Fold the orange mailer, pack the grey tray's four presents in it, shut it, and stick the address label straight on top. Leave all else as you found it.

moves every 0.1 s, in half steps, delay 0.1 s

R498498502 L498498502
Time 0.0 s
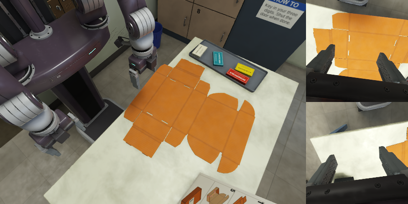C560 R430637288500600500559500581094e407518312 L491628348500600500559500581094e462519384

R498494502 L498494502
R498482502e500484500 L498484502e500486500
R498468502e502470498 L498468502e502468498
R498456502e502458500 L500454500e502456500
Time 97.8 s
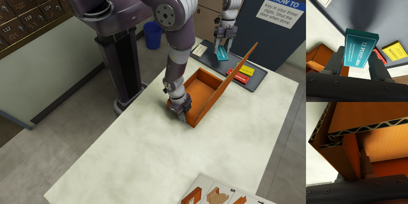C560 R537680327531591472567500574017e513558347 L589657412505593463599499511054e581535435

L452474412498470500500
L450478412498470500500
L446486414500472500500
L442492415500472500500
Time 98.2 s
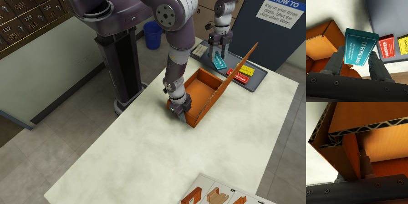C560 R537680327531591472567500574017e513558347 L578653393513593465594499533054e568531416

L440496415498470500497
L440500415498470500497
L440502415498470500497
L441504419498472502497
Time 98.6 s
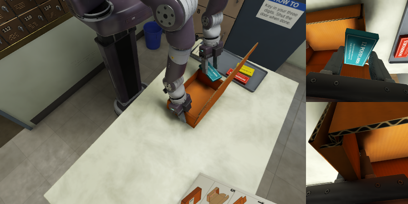C560 R537680327531591472567500574017e513558347 L566653375521593468585499553054e550531400

L446512427498472500497
L456526439498474500497
L473552465498480500497
L488574485500484500497
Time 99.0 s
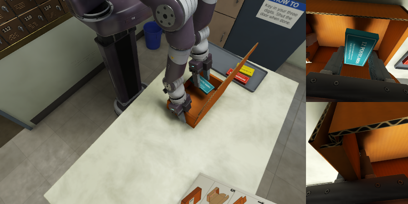C560 R537680326531591472567500574017e513558347 L556659362526593472574500568054e537538389

L498588498500486500497
L500588502498486500497
L501562506498492500497
L501532504498498500514
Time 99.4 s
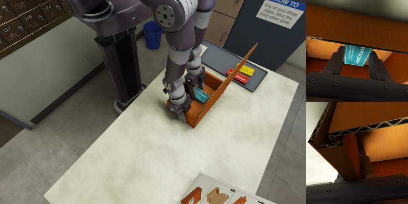C560 R537680326531591472567500574017e513558347 L555677361528593475567500574054e536555386

R500500500 L500510502
L501502504500500500500
hold
L500500502
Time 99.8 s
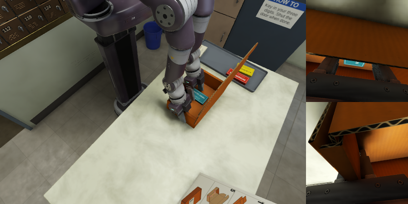C560 R537680326531591472567500574017e513558347 L555678361528593474567500574068e536557386

hold
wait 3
L500498502
L502498502
hold
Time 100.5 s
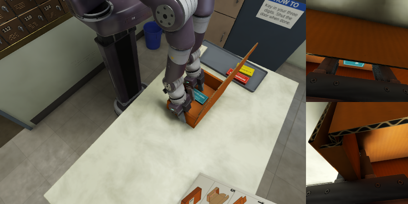C560 R537680326531591472567500574017e513558347 L556678361528593474567500574068e536557386

hold
hold
L498456502
L500414502500498500500
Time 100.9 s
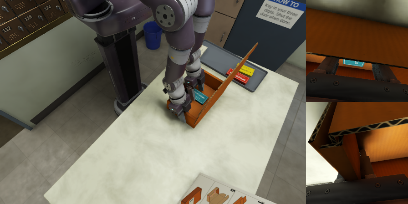C560 R537680326531591472567500574017e513558347 L556675361528593474567500574068e536554386

L503398504
L507406509500498498500
L524428527500496498500
L541456547500496498500
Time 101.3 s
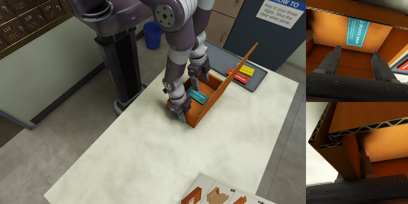C560 R537680326531591472567500574017e513558347 L558656364529592474566500575068e537535390

L557478565498496498500
L567490576497494496500
L569496579
L567496578500496498500
